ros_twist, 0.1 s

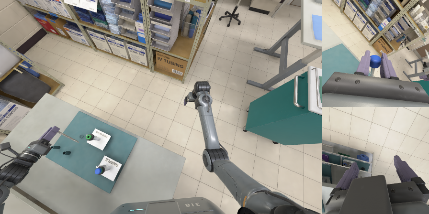R 529 -252 142, 0 0 -100, 0 -100 0, 94. L 364 539 305, 90 -19 -40, 2 -89 46, 28. Base. Camera 216 -4 909, 36 -3 -93, -7 -100 0

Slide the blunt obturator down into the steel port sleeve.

right_twist: {linear: {x: 0.000, y: 0.000, z: 0.000}, angular: {x: 0.00, y: 0.00, z: 0.00}}
right_gripper: {position: 0.094}
left_twist: {linear: {x: -0.016, y: -0.206, z: 0.056}, angular: {x: 0.81, y: -0.86, z: -0.34}}
left_gripper: {position: 0.000}
cmd_vel: {linear: {x: 0.000, y: 0.000}, angular: {z: 0.00}}
